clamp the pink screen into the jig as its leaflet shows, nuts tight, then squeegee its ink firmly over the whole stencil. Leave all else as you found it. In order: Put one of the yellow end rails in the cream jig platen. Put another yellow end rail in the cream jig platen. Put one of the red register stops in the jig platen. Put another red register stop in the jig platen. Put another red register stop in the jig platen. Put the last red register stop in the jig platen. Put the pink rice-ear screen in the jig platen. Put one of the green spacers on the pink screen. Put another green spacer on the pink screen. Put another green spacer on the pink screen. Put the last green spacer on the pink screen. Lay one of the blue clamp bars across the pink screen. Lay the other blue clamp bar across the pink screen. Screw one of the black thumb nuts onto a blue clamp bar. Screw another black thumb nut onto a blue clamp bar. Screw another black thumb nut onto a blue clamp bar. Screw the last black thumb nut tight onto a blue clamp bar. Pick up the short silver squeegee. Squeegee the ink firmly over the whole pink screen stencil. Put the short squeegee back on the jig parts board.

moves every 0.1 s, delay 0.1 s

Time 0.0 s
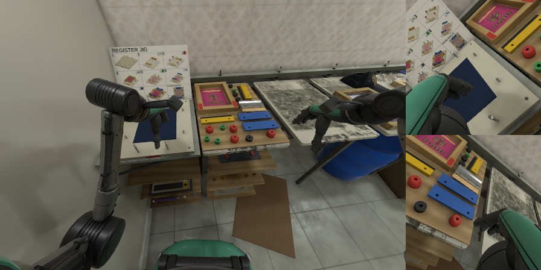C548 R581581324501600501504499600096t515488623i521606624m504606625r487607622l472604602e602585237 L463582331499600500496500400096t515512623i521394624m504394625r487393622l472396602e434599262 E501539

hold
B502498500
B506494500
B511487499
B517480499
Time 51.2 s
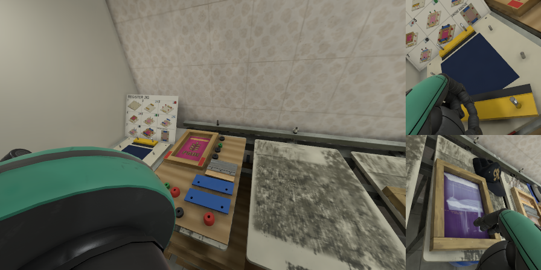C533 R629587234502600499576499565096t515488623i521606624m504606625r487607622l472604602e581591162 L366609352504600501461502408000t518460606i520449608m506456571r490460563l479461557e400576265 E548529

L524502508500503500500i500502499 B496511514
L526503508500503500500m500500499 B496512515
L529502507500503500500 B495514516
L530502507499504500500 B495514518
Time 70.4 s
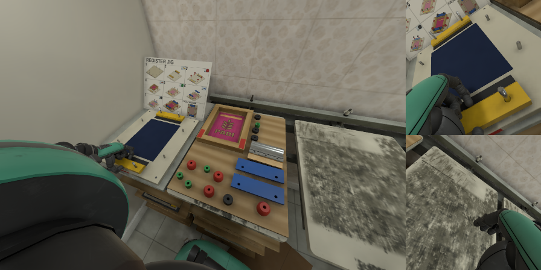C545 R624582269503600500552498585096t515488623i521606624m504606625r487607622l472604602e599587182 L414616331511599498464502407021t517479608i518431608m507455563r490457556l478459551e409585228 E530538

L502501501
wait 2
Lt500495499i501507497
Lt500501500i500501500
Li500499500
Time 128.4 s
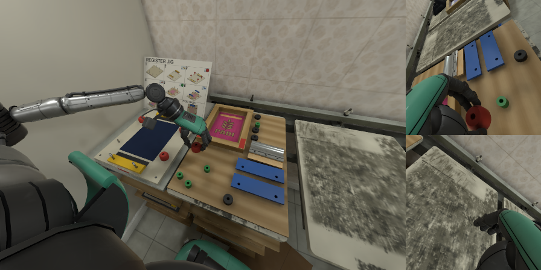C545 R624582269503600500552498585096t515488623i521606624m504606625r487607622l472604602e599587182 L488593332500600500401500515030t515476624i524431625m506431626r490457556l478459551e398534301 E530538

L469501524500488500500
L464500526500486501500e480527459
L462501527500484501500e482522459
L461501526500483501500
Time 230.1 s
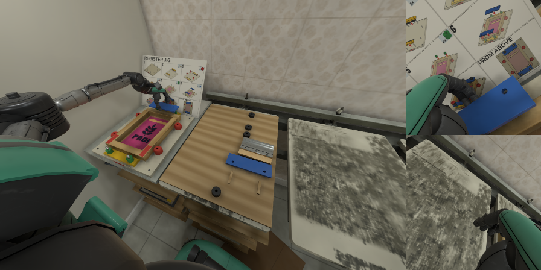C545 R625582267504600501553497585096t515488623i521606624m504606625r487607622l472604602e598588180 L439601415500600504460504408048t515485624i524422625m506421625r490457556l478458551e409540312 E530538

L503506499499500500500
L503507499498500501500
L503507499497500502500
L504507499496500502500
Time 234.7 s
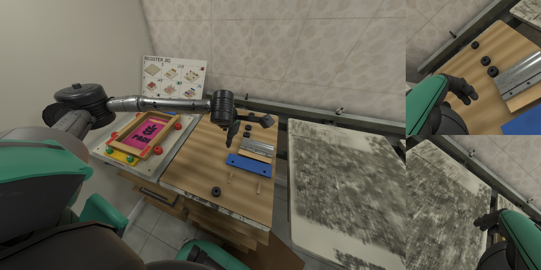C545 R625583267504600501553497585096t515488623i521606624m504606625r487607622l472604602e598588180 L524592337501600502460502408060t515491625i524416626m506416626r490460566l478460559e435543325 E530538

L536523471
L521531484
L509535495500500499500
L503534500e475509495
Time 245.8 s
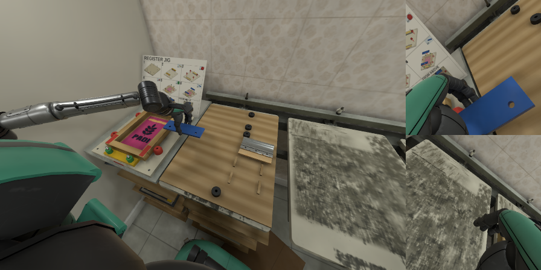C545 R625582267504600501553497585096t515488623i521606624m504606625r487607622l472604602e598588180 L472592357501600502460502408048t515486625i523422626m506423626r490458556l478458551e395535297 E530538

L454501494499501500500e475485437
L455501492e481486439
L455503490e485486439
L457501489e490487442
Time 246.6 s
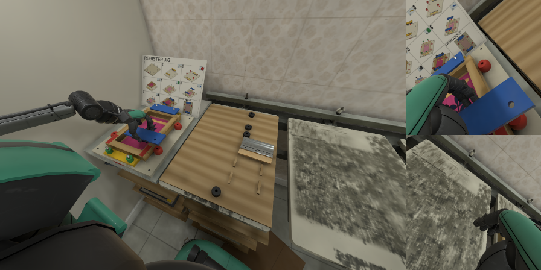C545 R625582267504600501553497585096t515488623i521606624m504606625r487607622l472604602e598588180 L432593350501600502459502409048t515486625i523422626m506423626r490458556l478458551e383526261 E530538

L458501484e504502458
L458503485e504507462
L461505486
L473514489
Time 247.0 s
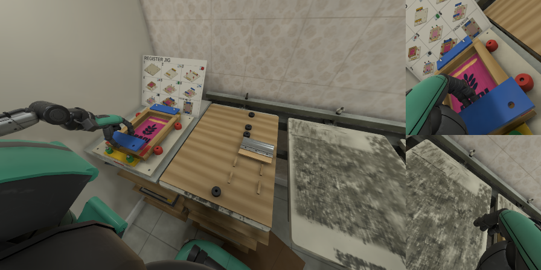C545 R625582267504600501553497585096t515488623i521606624m504606625r487607622l472604602e598588180 L414593344501600502459502409048t515486625i523423626m506422626r490457556l478458551e383524245 E530538

L486521494
L497517499
L501507501
hold
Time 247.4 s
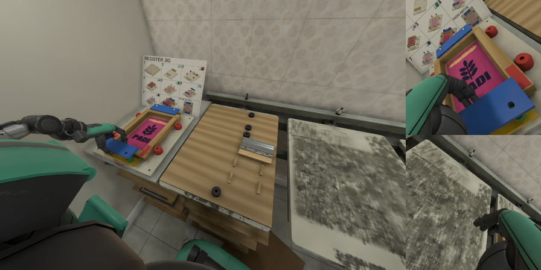C545 R625583267504600501553497585096t515488623i521606624m504606625r487607622l472604602e598588180 L407600341501600502459502409048t515486625i523423626m506422626r490457556l478458551e384526241 E530538

hold
hold
hold
hold
L503499501
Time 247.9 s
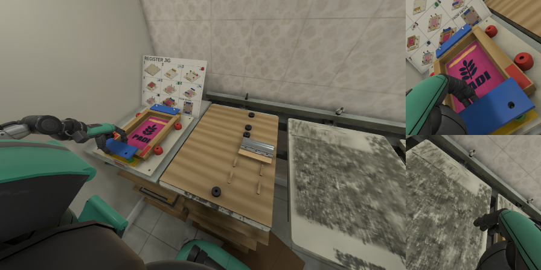C545 R625583267504600501553497585096t515488623i521606624m504606625r487607622l472604602e598588180 L407600341501600502459502409048t515486625i523423626m506422626r490457556l478458551e384526241 E530538

hold
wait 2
L502500501499499501500
L501501502499498503500
L501502502499498504500
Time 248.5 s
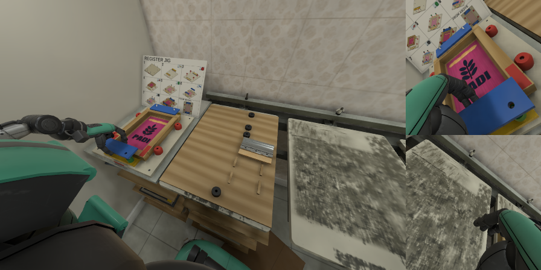C545 R625583267504600501553497585096t515488623i521606624m504606625r487607622l472604602e598588180 L407600341500600501459501409048t515486625i523423626m506422626r490457556l478458551e384525241 E530538

L502502501
L503503501
L503505501
L503506501
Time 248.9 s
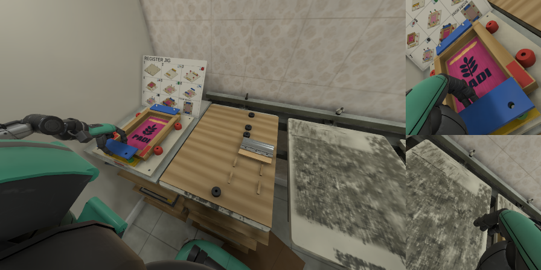C545 R625583267504600501553497585096t515488623i521606624m504606625r487607622l472604602e598588180 L406601342498600501460500408048t515486625i523423626m506422626r490457556l478458551e384524242 E530538

L503506500501500500500
L503506500502500500500
L503506500503500499500e500517492
L504506500503499499500e500518491
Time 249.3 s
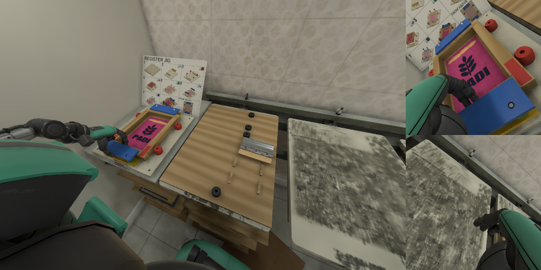C545 R625583267504600501553497585096t515488623i521606624m504606625r487607622l472604602e598588180 L406603342498600503460502408048t515486625i523423626m506422626r490457556l478458551e384525242 E530538

L504505500e500517492
L504503500e500514495
L503501500500500501500e500511496
hold
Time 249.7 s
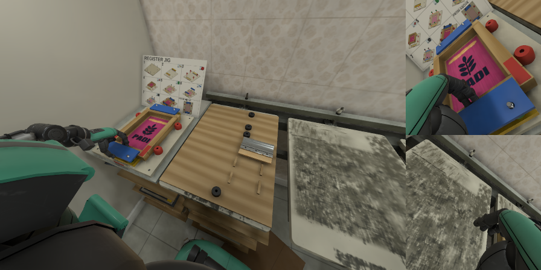C545 R625582267504600501553497585096t515488623i521606624m504606625r487607622l472604602e598588180 L406605341500600505461505408048t514485625i523423626m506422626r490457556l478458551e384527241 E530538

hold
L504501501t501483498i500509499m500509498
Lt500499500i500501500m500501500
L503500501t500501500i500499500m500499500
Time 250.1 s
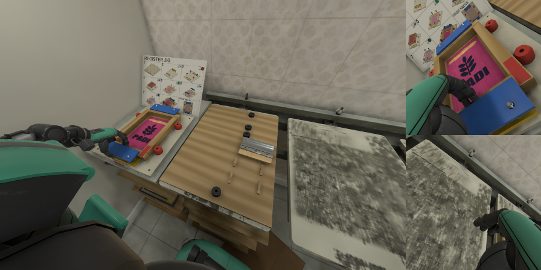C545 R625582267504600501553497585096t515488623i521606624m504606625r487607622l472604602e598588180 L406605341499600506460505408049t514486625i524422626m506422626r490457556l478458551e384527241 E530538

Lt500501500i500498500m500498500
Lt500501500i500498500m500498500
Lt500502500i500498500m500498500
Lt500504500i500495500m500495500r500501502l500501502
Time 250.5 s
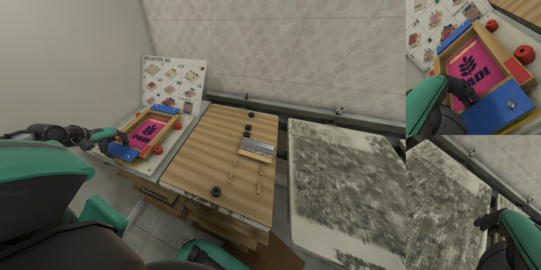C545 R625582267504600501553497585096t515488623i521606624m504606625r487607622l472604602e598588180 L406605342499600506460505408054t514488625i524420626m506420626r490457556l478458551e384527241 E530538

Lt500503500i500496500m500496500r500502506l500501503
Lt501501500i500498500r500501505
Ll501501505
L504495501r500500502l501501504
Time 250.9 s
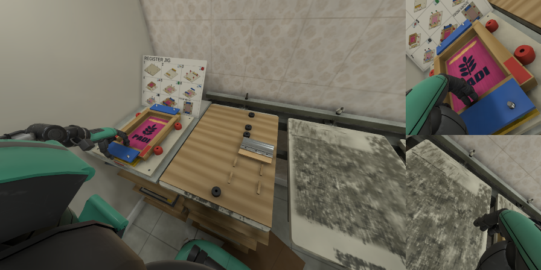C545 R625582267504600501553497585096t515488623i521606624m504606625r487607622l472604602e598588180 L406605342499600506460505408060t515491625i524416626m506416626r490459561l478459554e384527241 E530538

L504482501500501500500m500501500r500500502l501501504
L511471499499505500500r500500502
L524467495499515500500r500500502
L540473491498525501500r500500502l500500501
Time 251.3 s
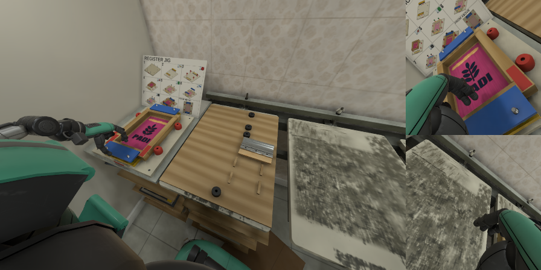C545 R625582267504600501553497585096t515488623i521606624m504606625r487607622l472604602e598588180 L408597341500600505456504410060t515491625i524416626m506416626r490459564l479461559e384526239 E530538

L551486489498534501500
L557497488497538500500r500501501
L558501488497539500500r500501501
L553501488497535500500
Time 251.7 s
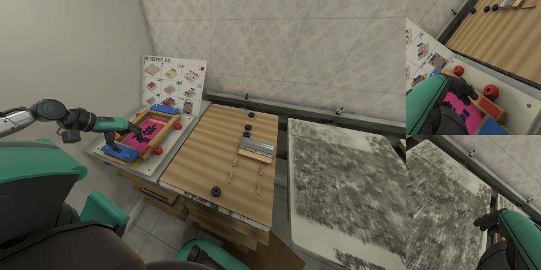C545 R625582267504600501553497585096t515488623i521606624m504606625r487607622l472604602e598588180 L428591335500600503420502440060t515491625i524416626m506416626r490459565l478461560e383529243 E530538

L542501490498528500500
L528502494498519500500
L515502498
hold
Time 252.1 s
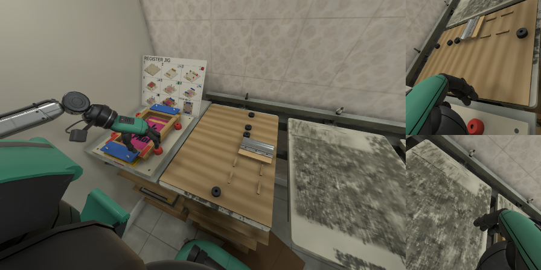C545 R625582267504600501553497585096t515488623i521606624m504606625r487607622l472604602e598588180 L442591331501600500404501472060t515491625i524416626m506416626r490460566l478461560e382532256 E530538

L502501501500500501500
hold
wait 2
L504500501499501501500
L506500501499504503500
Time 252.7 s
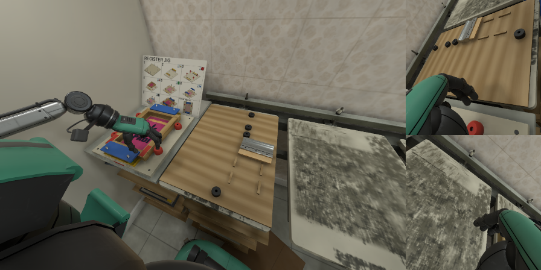C545 R625582267504600501553497585096t515488623i521606624m504606625r487607622l472604602e598588180 L442591331500600500404500472060t515491625i524416626m506416626r490460566l478461560e382532257 E530538

L509500501499508506500
L512500502499512509500e500495510
L517501501499516511500e502491519
L522502500499519512500e503490523
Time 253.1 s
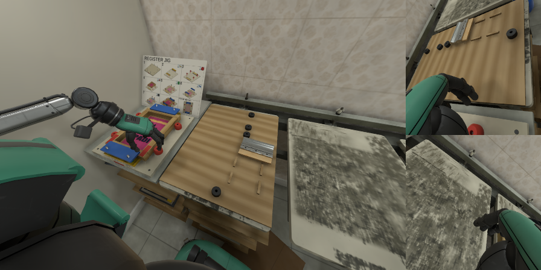C545 R625582267504600501553497585096t515488623i521606624m504606625r487607622l472604602e598588180 L445591331493600500402494482060t515491625i524416626m506416626r490460566l478461560e382531263 E530538

L527502499499522513500e506491529
L531504497498525512500e509494533
L537506494497527511500e511498535
L542508491497528510500e513504535
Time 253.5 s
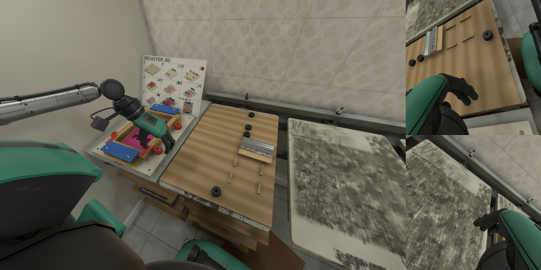C545 R625582267504600501553497585096t515488623i521606624m504606625r487607622l472604602e598588180 L454591330477597504403477512060t515491625i524416626m506416626r490460566l478461560e387529280 E530538

L545510487498529508500e517509532
L548511483498528505500
L550511480497527502500
L550509478496525498500e518526518
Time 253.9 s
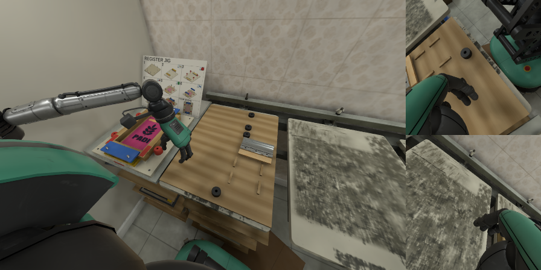C545 R625583267504600501553497585096t515488623i521606624m504606625r487607622l472604602e598588180 L470595325469594512419467548060t515491625i524416626m506416626r490460566l478461560e398537301 E530538

L547508475495522495500e515532509
L543508474495518493500e511536500
L540505476495515492500e507533494
L534504478494511491500e503533487
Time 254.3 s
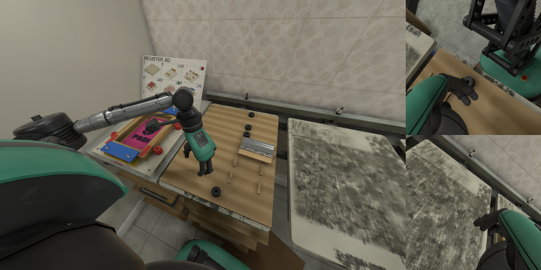C545 R625582267504600501553497585096t515488623i521606624m504606625r487607622l472604602e598588180 L488597314477596515436473572060t515491625i524416626m506416626r490460566l478461560e413556311 E530538

L529502481494507491500e498531481
L523502484494503491500e494530475
L517502487494501492500e491527472
L512503490494499493500e488525470
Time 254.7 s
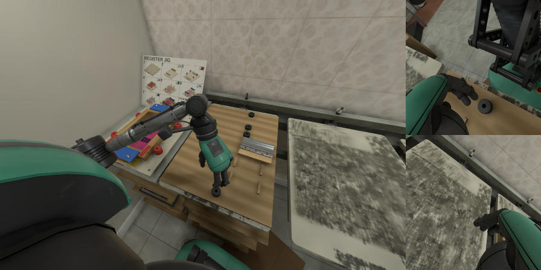C545 R625582267504600501553497585096t515488623i521606624m504606625r487607622l472604602e598588180 L500598305490599510444487582060t515491625i524416626m506416626r490460566l478461560e424575308 E530538

L509503492495498494500e487521470
L507503495495498496500e485516472
L505503497496498497500e484510475
L504502499497498498500e482506479
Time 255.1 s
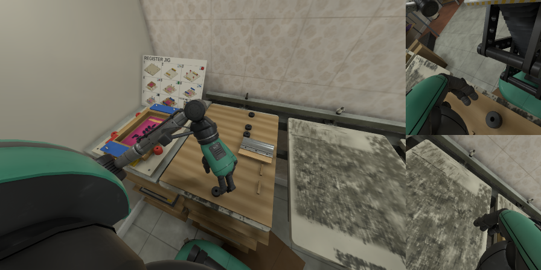C545 R625582267504600501553497585096t515488623i521606624m504606625r487607622l472604602e598588180 L503598301499600503442497582060t515491625i524416626m506416626r490460566l478461560e428586301 E530538

Le481502484
L503502500
hold
hold
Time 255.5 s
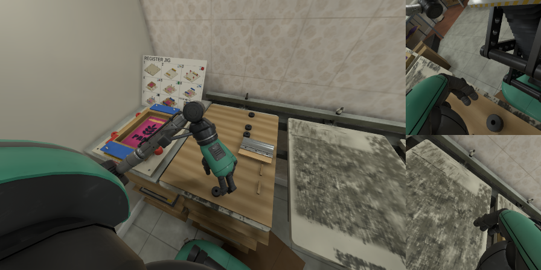C545 R625582267504600501553497585096t515488623i521606624m504606625r487607622l472604602e598588180 L503599300500600500441500581060t515491625i524416626m506416626r490460566l478461560e429589298 E530538

hold
L503489502t500496500i500504500m500506500e478489498
L505478505t500491500i500510500m500506500e478479508
L509470515500501500500t500490499m500506499e481469520
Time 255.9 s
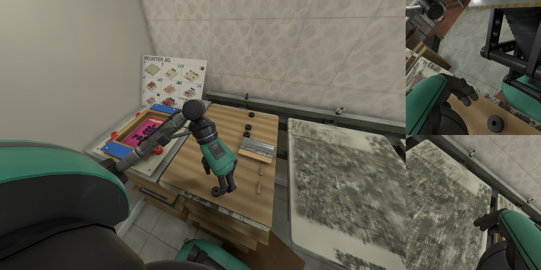C545 R625582267504600501553497585096t515488623i521606624m504606625r487607622l472604602e598588180 L503596300500600500441500581055t515489625i524418626m506419626r490460566l478461560e429588299 E530538

L514472527499502500500t500496499m500506499e485462526
L520483542499503500500t500497500i500502500e491464525
L524497551499504500500t500498500i500503500m500502500e497472519
L520509542499506500500t501488498i499507498m500505498r500500498l501500498e495481511
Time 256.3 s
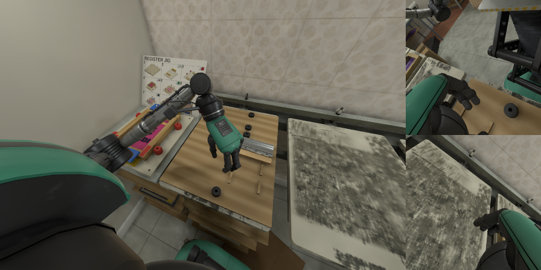C545 R625583267504600501553497585096t515488623i521606624m504606625r487607622l472604602e598588180 L509586312500600501444499583041t515482624i524426626m506426625r490460566l478461560e433576312 E530538

L511515523499508499500t500499500i500501500m500501500r500500501l501500500e487491502
L497515490500508499500i500498500r500500501
L485512462500506499500l500500501
L481514451500504500500i500498500m500499500
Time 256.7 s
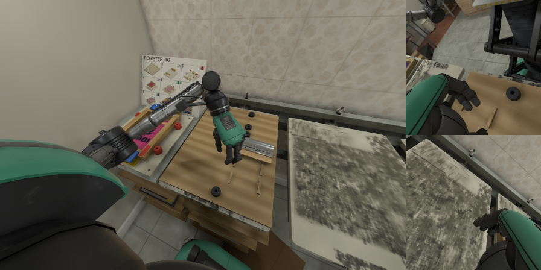C545 R624582267504600501553497585096t515488623i521606624m504606625r487607622l472604602e598588180 L510590315500600500453500588036t515479624i524428625m506428625r490460566l479461559e437572316 E530538

L484520456
L491528472499501500500
L497533487
L501533497
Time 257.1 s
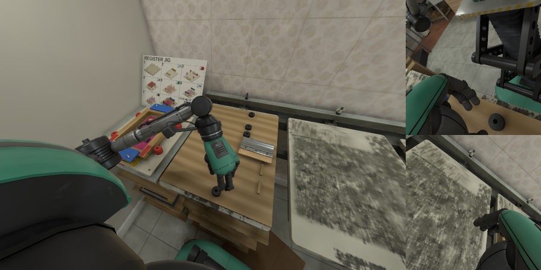C545 R625582267504600501553497585096t515488623i521606624m504606625r487607622l472604602e598588181 L504599300500600501455500590038t515480624i524427625m506427625r490460566l479461560e426574310 E530538

L502529501499500500500
L502518502
hold
L503502501
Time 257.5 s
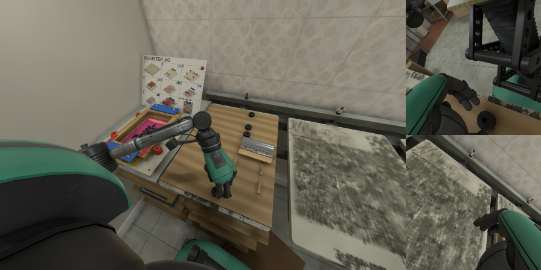C545 R625582267504600501553497585096t515488623i521606624m504606625r487607622l472604602e598588180 L503608300500600500456500590038t515480624i524427625m506427625r490460566l479461560e423577307 E530538

hold
L503503501
L504509501
L504514500
L504516500
L504515500
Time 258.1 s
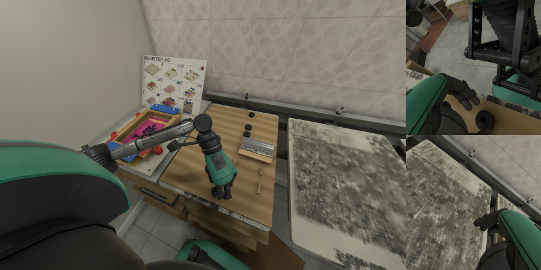C545 R625582267504600501553497585096t515488623i521606624m504606625r487607622l472604602e598588180 L504610300500600500456500590038t515480624i524427625m506427625r490460566l479461560e423577306 E530538

L503514501
L502512501
L502508501
hold
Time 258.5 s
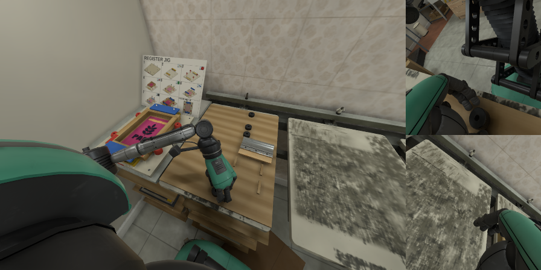C545 R625582267504600501553497585096t515488623i521606624m504606625r487607622l472604602e598588180 L504615299500600500456500590038t515480624i524427625m506427625r490460566l479461560e423579305 E530538

hold
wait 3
L503503502
hold
hold
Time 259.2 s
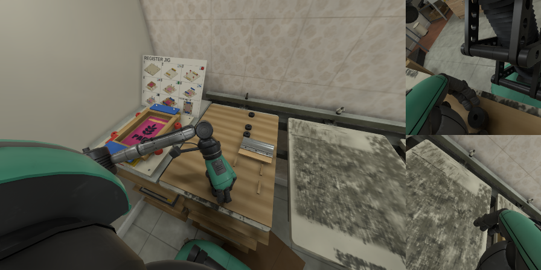C545 R625582267504600501553497585096t515488623i521606624m504606625r487607622l472604602e598588180 L504616300500600500456500590038t515480624i524427625m506427625r490460566l479461560e423579305 E530538

hold
Lt500495500i500505500m500504500
hold
Lt500495500i500505500m500504500
Lt500495500i500505500m500504500
Li500505500m500504500
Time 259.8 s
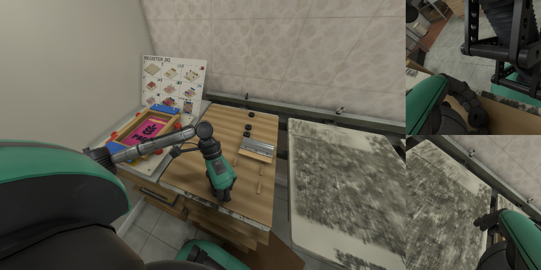C545 R625582267504600501553497585096t515488623i521606624m504606625r487607622l472604602e598588180 L504616300500600500456500590030t515476624i524431625m506431625r490460566l479461560e423579305 E530538

Lt499500500i500500499m500504500
Li500499500m500504501
Lm500504501
Lt501485497i499507499m500505498r500500499l500500499
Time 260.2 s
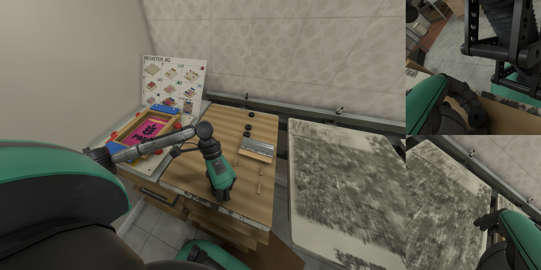C545 R625582267504600501553497585096t515488623i521606624m504606625r487607622l472604602e598588180 L504616300500600500456500590028t515476625i524432625m506435625r490460566l479461560e423579305 E530538

Lt503472491i498514496m500510494r500500497l500500497
Lt503467488i498515495m500512493l501500497
Lt502473491i498513496m500511495r500500497
L502496501r500500497l501499498
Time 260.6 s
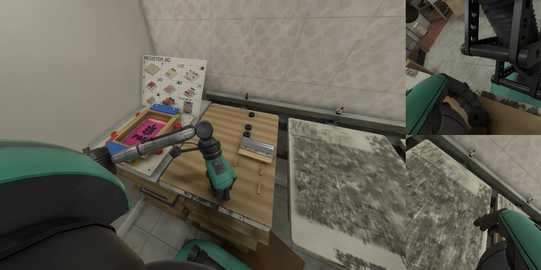C545 R625582267504600501553497585096t515488623i521606624m504606625r487607622l472604602e598588180 L504616300500600500456500590023t515473624i524434625m506436625r490460564l479461557e423579305 E530538

L502485501l501500498
L502473501r500500497l500500498
L503464502l500500498
L497460504499497500500r500499497l500500498
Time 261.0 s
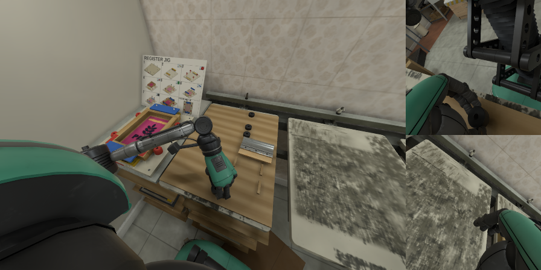C545 R625582267504600501553497585096t515488623i521606624m504606625r487607622l472604602e598588180 L504610300500600500456500590024t515473624i523434625m506436625r490460561l479461555e423577306 E530538

L488461508499492500500t503472490i499514496m499512495l500499498
L479471511499488500500t504469488i498516495m499514494r500499498l500499498
L476486512499486500500t504465486i498518494m499515493r500499498
L476497512498485500500t504464484i497519493m500516492l500499499e435435472
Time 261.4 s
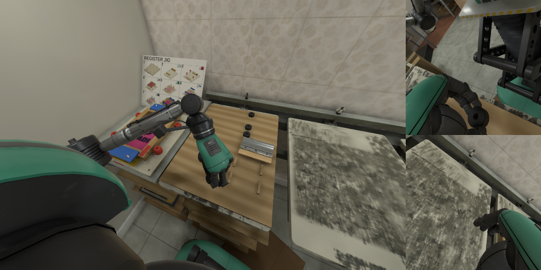C545 R624582267504600501553497585096t515488623i521606624m504606625r487607622l472604602e598588180 L499594302501600500448500585023t515473624i524434625m506436625r490459558l479460552e418570308 E530538

L480500512498487500500r500499499e439414474
L488500507498491499500t504465485r499499499e452398479
Re502500503 L489502507499492500500e466393479
L491503509499492501500e476397477
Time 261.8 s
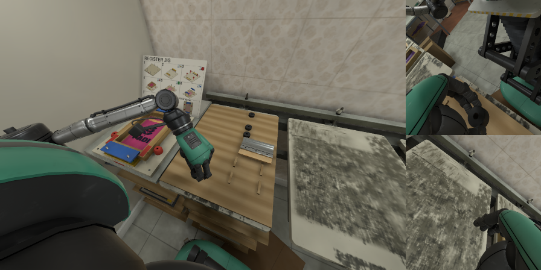C545 R625582267504600501553497585096t515488623i521606624m504606625r487607622l472604602e598588180 L488592305502600500434501575023t515472624i524434625m507436625r490458556l478459551e402551303 E530538

L497504505499496501500r500499499
L505504502t503473490i498515495m499513494l500499499
Lt503475491i498514496m499512495
hold
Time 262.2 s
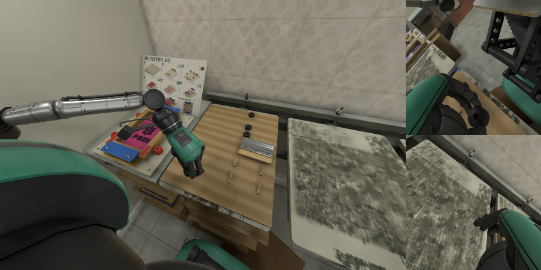C545 R625582267504600501553497585096t515488623i521606624m504606625r487607622l472604602e598588181 L483592308502600500427501569023t515473624i524434625m507436625r490457556l478458551e396533299 E530538

Lm499511495
hold
L509503500e496471490
L508503501e496475490
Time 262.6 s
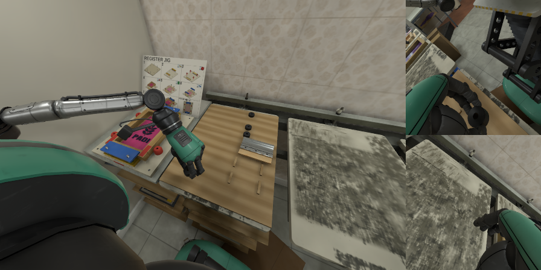C545 R625582267504600501553497585096t515488623i521606624m504606625r487607622l472604602e598588181 L483592308502600500427501569023t516473624i524433626m505436625r490457555l478458550e396533299 E530538

L508502501499502501500t502473491i498515495m500512495e493476488
L506501501t502473490i498516495e493475487
Lt502472490m500513495e493475487
L505502501500501501500t502471489m500513494e491475485
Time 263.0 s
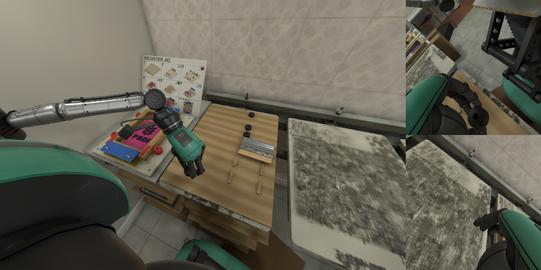C545 R625582267504600501553497585096t515488623i521606624m504606625r487607622l472604602e598588181 L483592308501600499428501569023t516473624i524434625m505436625r490457555l478458550e397536299 E530538

L504502501t502470489i497516495e490476484
L503502501i497517494m500514493e489478483
L502502501500500501500t503469488e487480481
L502502501e487483481
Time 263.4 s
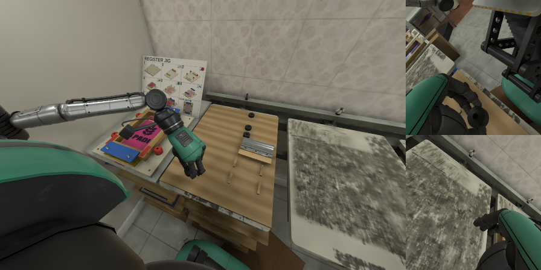C545 R625583267504600501553497585096t515488623i521606624m504606625r487607622l472604602e598588181 L483593308501600500428501569023t515472624i524434625m505436625r490457555l478458550e397537300 E530538

Lt503468487i497518494m500515494e487485481
Lt503467487
L502502500t504466486m500515493
Re503497503 Lm500516493e486491479
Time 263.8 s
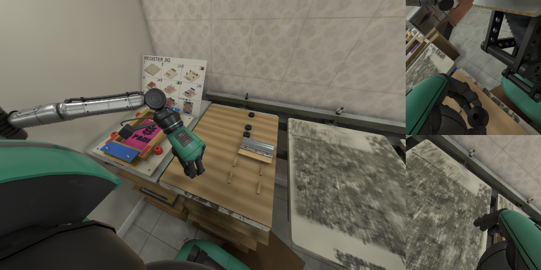C545 R625582267504600501553497585096t515488623i521606624m504606625r487607622l472604602e598588181 L483592308501600500428500569023t515472624i524434625m505436625r490457555l478458550e397536300 E530538

Lt504465485i497519493
Lm500516492
Re502499503 L502502501e486497479
Le486498478
